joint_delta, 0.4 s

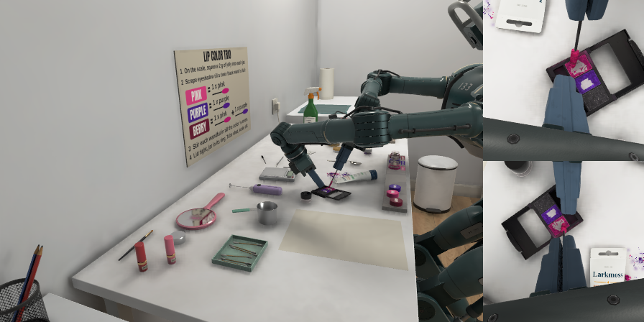R joints 95 4 -97 96 -108 67 57, 443 128 80, 34 30 -89, 64 -77 -1, 2. L joints 87 23 -103 54 -56 99 -127, 495 155 24, -52 -23 -82, -40 92 0, 0. Torso joints 259. Base. Camera 296 1169 458, 40 -86 -32, -91 -41 -5

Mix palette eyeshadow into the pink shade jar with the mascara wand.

R499479501482501504502498 L495499498499497494498500 B500500500
